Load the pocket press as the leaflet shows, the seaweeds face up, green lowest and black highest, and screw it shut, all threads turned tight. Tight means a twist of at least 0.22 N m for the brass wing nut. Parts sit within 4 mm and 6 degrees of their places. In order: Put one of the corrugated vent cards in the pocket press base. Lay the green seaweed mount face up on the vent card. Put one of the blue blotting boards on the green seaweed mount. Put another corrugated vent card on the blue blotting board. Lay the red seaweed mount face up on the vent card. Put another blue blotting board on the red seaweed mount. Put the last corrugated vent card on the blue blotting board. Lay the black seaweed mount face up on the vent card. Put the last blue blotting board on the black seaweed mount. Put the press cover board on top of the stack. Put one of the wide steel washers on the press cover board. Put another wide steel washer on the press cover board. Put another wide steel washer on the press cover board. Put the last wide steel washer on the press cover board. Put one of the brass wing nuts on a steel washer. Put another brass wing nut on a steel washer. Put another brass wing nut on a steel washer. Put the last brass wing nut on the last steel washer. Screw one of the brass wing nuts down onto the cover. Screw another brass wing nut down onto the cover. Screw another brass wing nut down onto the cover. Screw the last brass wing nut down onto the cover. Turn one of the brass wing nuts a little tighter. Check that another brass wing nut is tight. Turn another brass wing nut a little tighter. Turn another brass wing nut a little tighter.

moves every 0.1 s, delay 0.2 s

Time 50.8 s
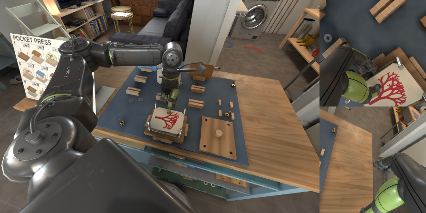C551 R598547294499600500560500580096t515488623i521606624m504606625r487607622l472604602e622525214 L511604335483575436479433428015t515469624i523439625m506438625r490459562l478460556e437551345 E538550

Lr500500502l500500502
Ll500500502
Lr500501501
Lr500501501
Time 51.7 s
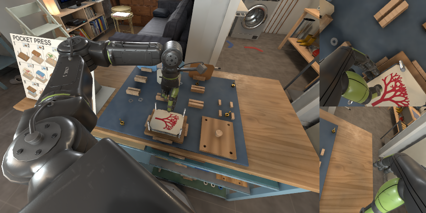C551 R598547294499600500560501580096t515488623i521606624m504606625r487607622l472604602e622525213 L512601336485581443477441423019t515470624i523436625m506436625r490460566l478461559e436548344 E538550

L501455506516499496500
L502463518515499496500
L503478533512500497500e498490498
L504491545510500498500
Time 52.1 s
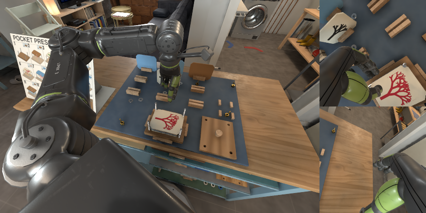C550 R598547294499600500560500580096t515488623i521606624m504606625r487607622l472604602e622525214 L512585338489591459475458413020t515471624i523436625m506436625r490460566l478461559e435543344 E538550

L505497549509500498500
L505500548507500498500
L504501549507500498500
L505501549508500498500
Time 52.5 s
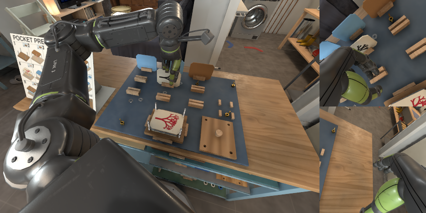C551 R598547294499600500560501580096t515488623i521606624m504606625r487607622l472604602e622525214 L514579358493597475474474407020t515471624i523436625m506436625r490460566l478461559e435541344 E538550

L505501549508500498500
L505502548508500497500e507499502
L505501549508500497500e510500503
L505500549508500498500e514501504
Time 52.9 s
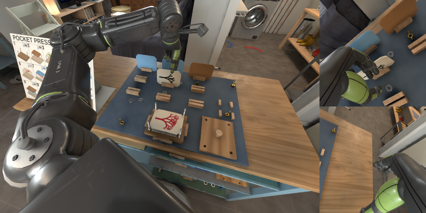C551 R598547294500600500560500580096t515488623i521606624m504606625r487607622l472604602e622525214 L515580377495599483474483405020t515471624i523436625m506436625r490460566l478461559e438542345 E538550

L505501549508500498500
L505504548507500498500
L505507544506500498500
L504509536505500498500
